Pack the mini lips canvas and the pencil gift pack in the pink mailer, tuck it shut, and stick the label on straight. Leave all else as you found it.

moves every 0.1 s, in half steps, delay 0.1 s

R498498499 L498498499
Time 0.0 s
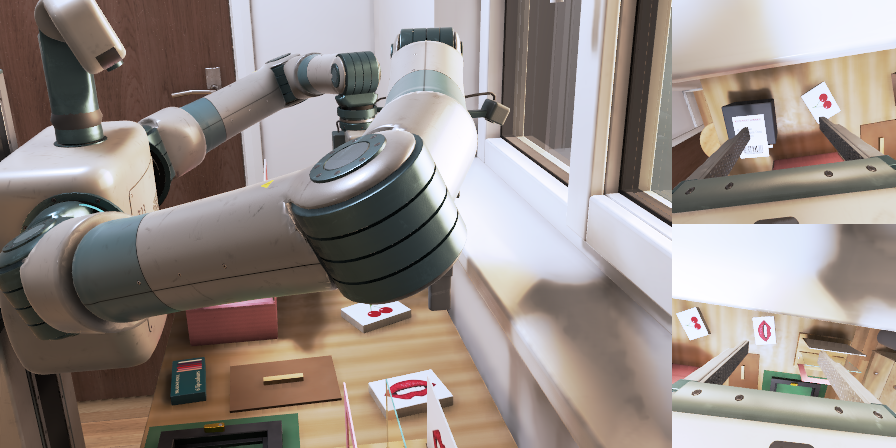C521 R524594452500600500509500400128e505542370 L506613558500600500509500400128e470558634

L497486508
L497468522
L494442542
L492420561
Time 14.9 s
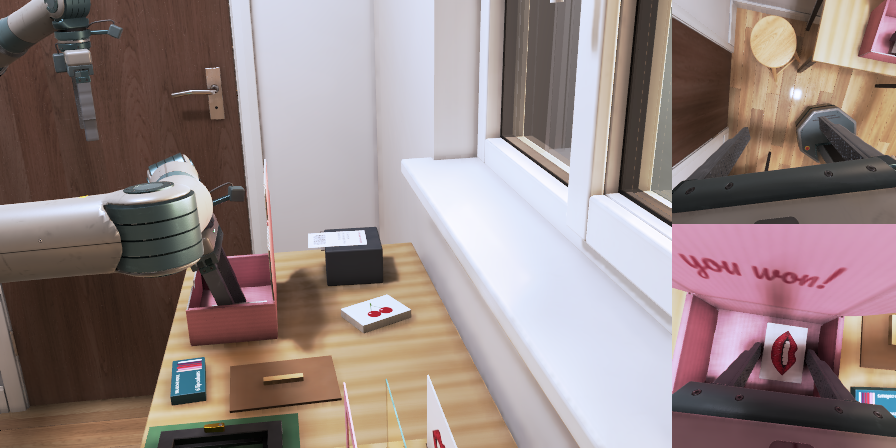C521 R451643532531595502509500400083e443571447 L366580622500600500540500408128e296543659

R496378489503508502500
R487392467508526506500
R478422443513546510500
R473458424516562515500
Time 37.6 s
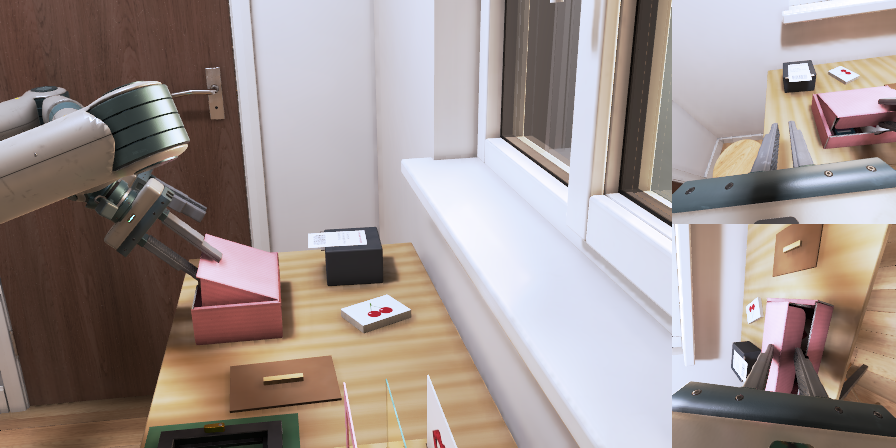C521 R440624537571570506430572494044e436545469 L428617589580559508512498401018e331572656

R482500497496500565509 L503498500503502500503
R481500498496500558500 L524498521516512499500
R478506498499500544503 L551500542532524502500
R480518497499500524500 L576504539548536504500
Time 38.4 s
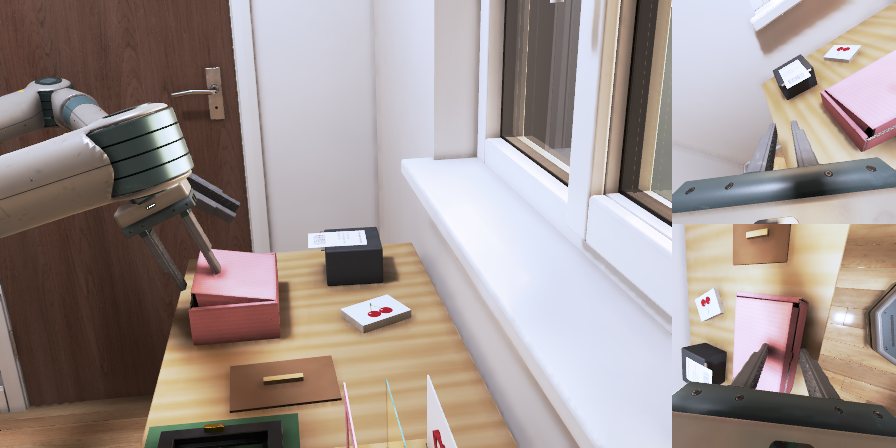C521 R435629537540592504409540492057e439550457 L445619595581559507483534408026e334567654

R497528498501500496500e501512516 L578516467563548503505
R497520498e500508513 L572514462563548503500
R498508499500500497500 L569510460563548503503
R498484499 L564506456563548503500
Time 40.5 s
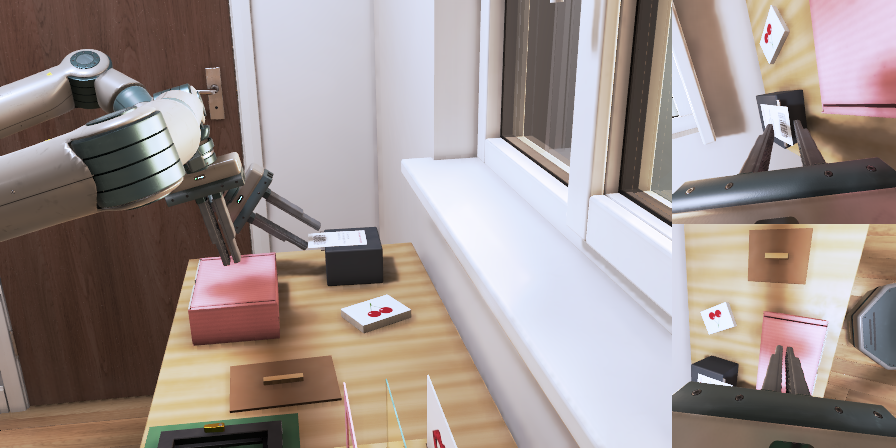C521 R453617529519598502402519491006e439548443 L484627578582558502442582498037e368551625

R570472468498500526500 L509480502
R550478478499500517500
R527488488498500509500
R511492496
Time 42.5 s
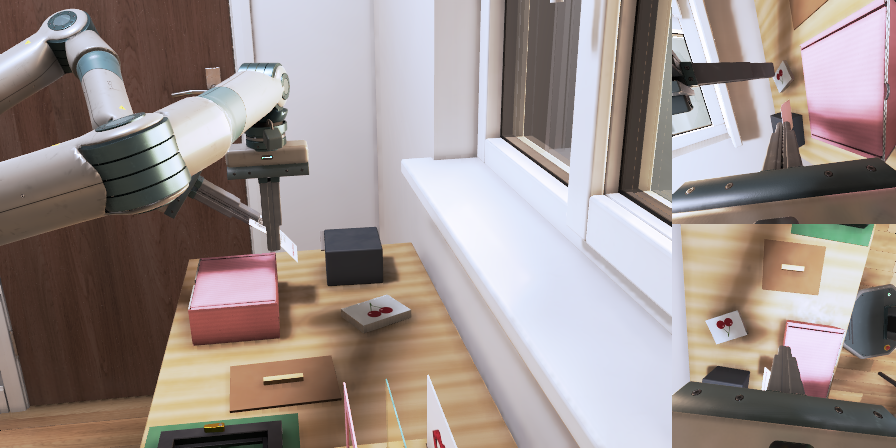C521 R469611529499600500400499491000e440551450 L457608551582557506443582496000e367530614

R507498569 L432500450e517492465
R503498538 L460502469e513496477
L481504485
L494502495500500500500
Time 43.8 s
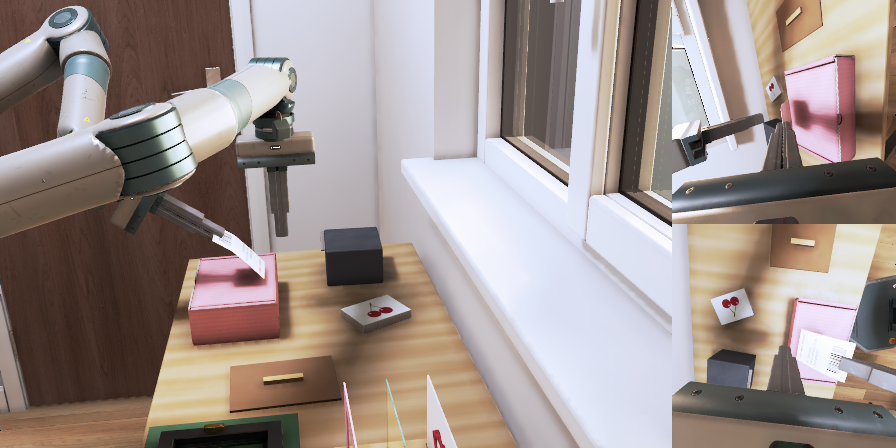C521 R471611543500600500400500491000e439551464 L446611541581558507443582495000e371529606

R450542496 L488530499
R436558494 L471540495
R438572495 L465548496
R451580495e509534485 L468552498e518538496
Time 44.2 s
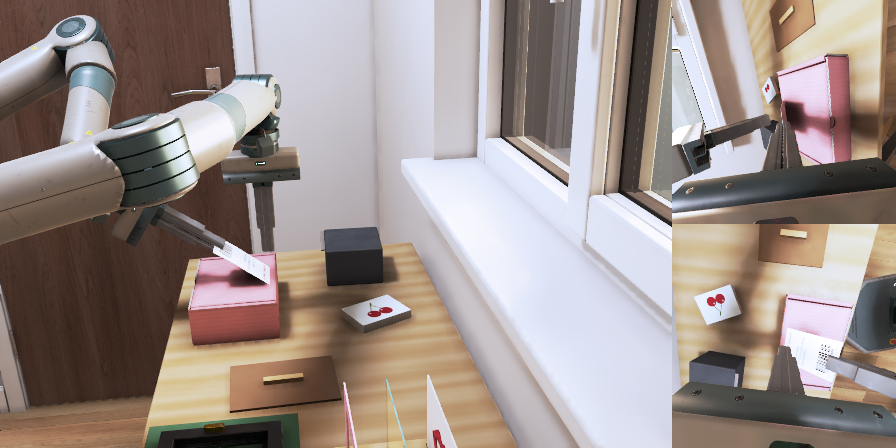C521 R463619542500600500400500491000e440553461 L444617540582557507443582496000e373533607

R468572498 L476554499
R483554499 L481550498500500500514
R493528499 L487534497
hold
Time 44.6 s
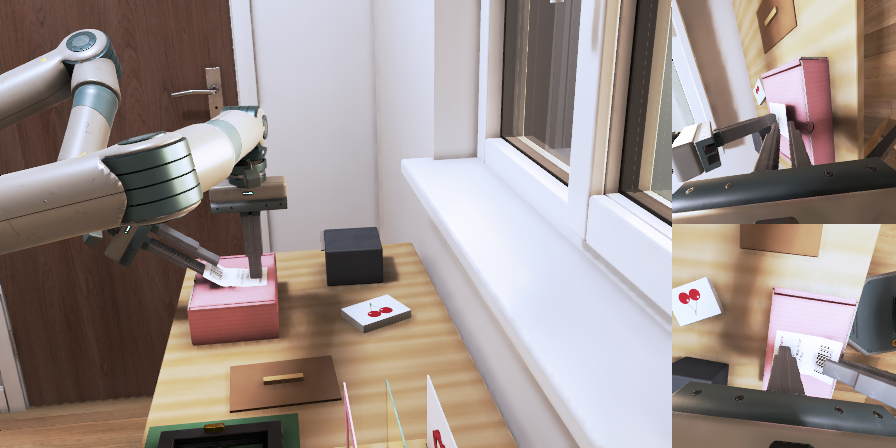C521 R458631542500600500400500491000e441558458 L440626540582557507443582496014e376540606

L496504499
hold
L492494501
L484488501
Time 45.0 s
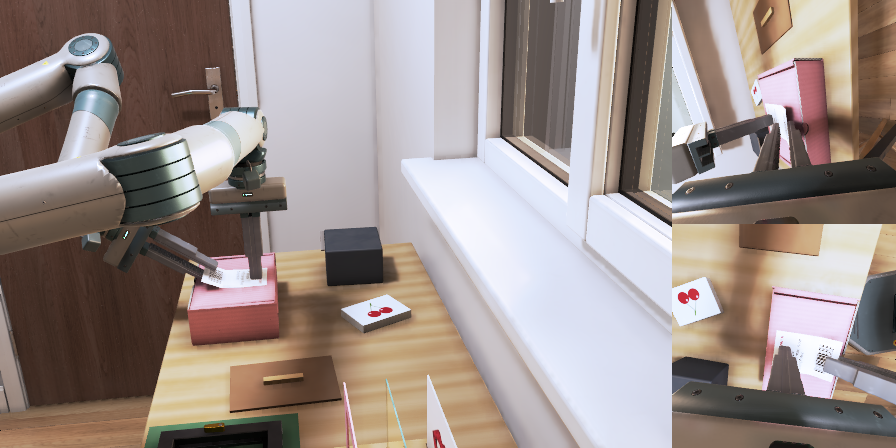C521 R458631542500600501400500491000e441559458 L440627540582557507443582496014e377542606

L478482498
L474480498
L471478498
L468478498
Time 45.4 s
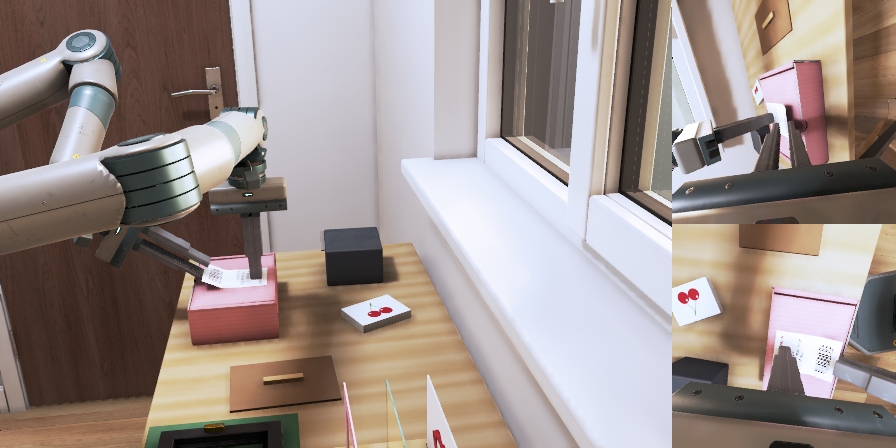C521 R458631542500600501400500491000e441559458 L436625540582557507443582496014e377540606

hold
L488490499
hold
hold
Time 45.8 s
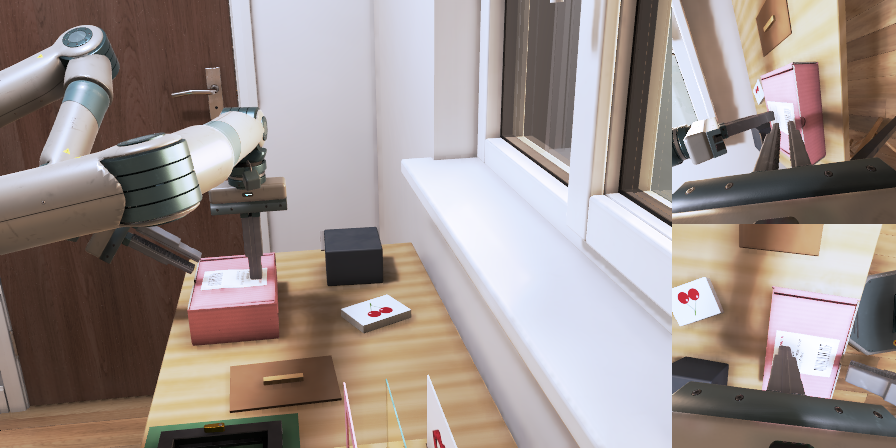C521 R458631542500600501400500491000e441559458 L433622539582557507443582496014e376538606

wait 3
L498500499
hold
hold
R494492498
R488476499499498502527
R468466496
R446466494 L493492502500500500533
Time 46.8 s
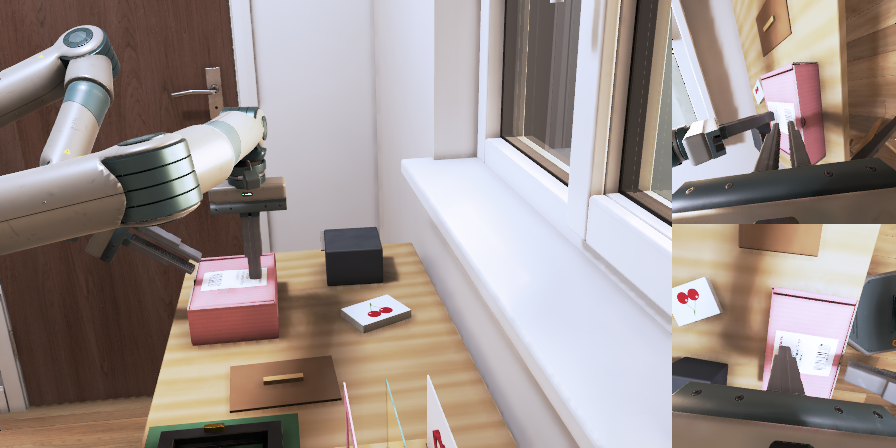C521 R458630542500600500400500491000e441558458 L433623539582557507443582496014e376538606

R428484492 L470474512
R425506493 L448454531500500500540e459456534
R445528496 L441442553500500500530
R468538498 L452442569500500500518
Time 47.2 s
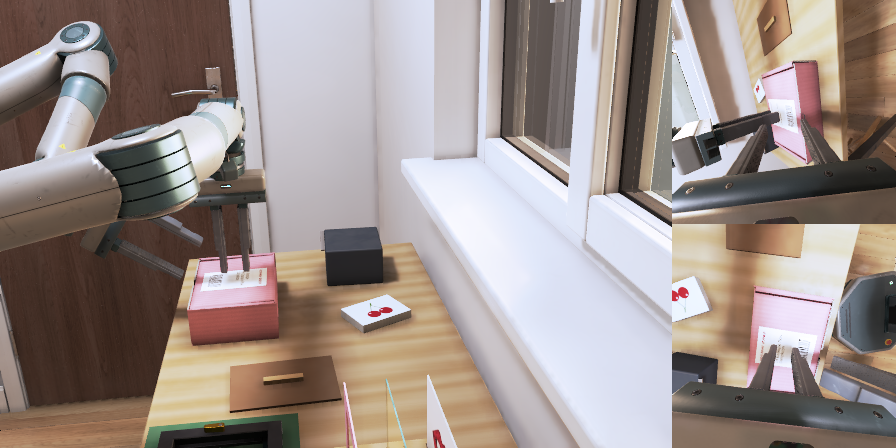C521 R448627540500600500400500491027e441555456 L429619541582557507443582496072e373535608

R490530500 L467456566
R497510500500500500505 L481468551
R499468494 L491482528
R501432486500500500524 L496492512
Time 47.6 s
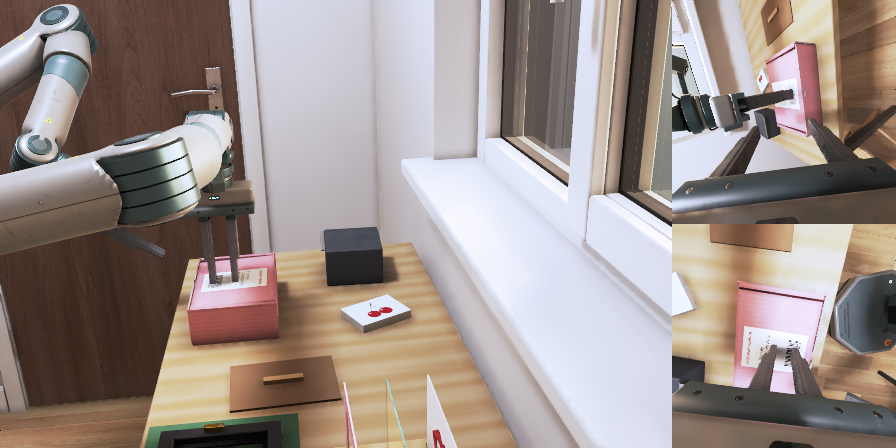C521 R444631540500600500400500491032e441558455 L423611552582557506443582496090e361528619

R503404464
R502402441500500500523
R505414425e490456431
R506428424500500500510
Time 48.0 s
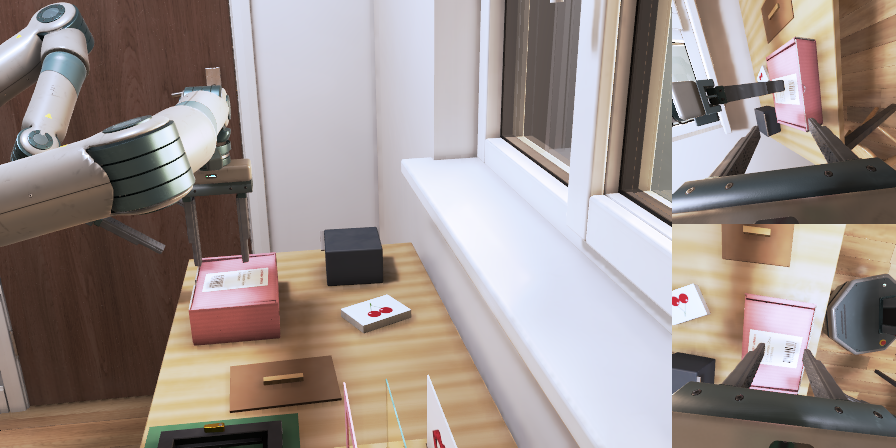C521 R445619535500600500400500491080e440551450 L422610554582557506443582496090e359528621

R503446437
R501460456
R500478474
hold
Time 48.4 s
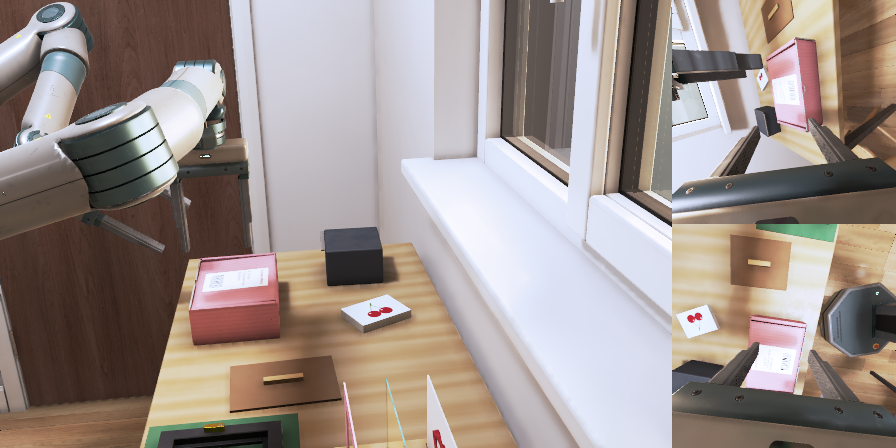C521 R446608524500600501400500491090e438546439 L422610553582557507443582496090e359528621

hold
hold
hold
hold
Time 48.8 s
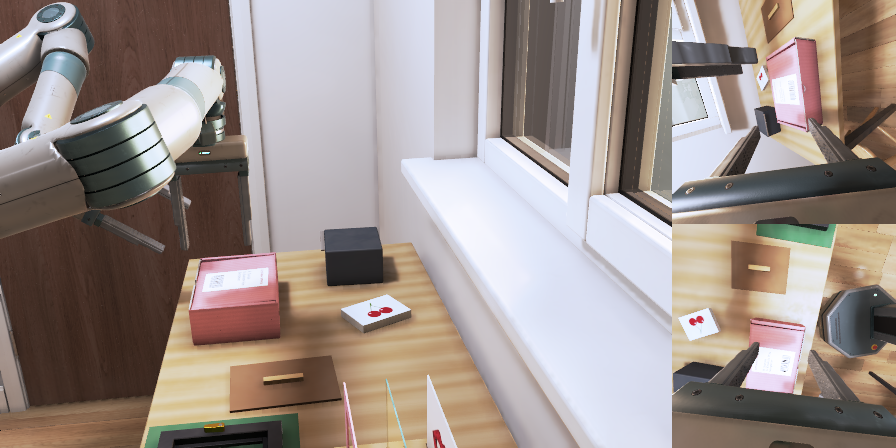C521 R446607523500600500400500491090e438546438 L423610553582557507443582496090e359528621

hold
hold
hold
hold
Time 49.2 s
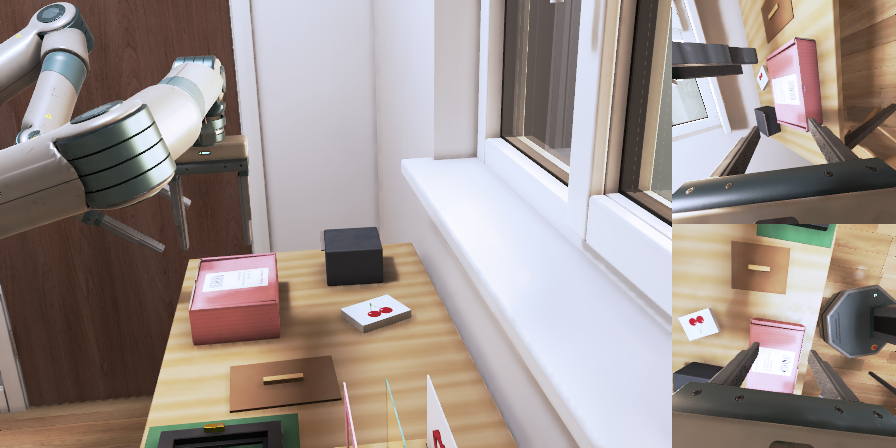C521 R446607523500600500400500491090e438545438 L423610553582557507443582496090e360528621

hold
hold
hold
hold
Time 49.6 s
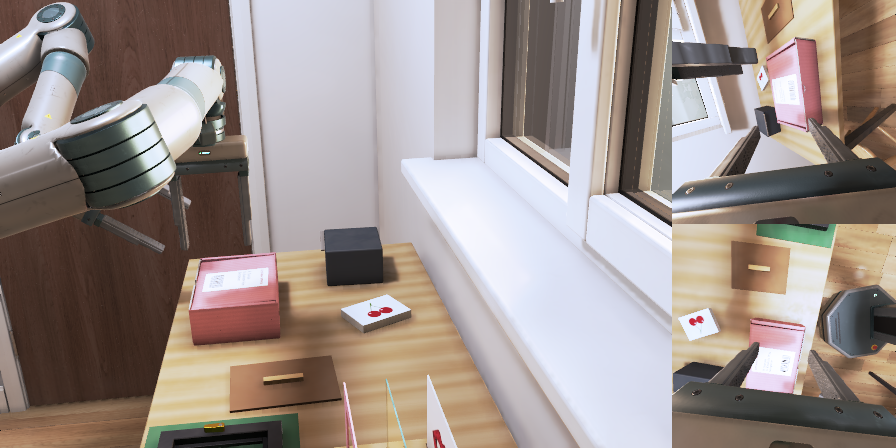C521 R446607523500600500400500491090e438545438 L423610553582557507443582496090e360528621

done
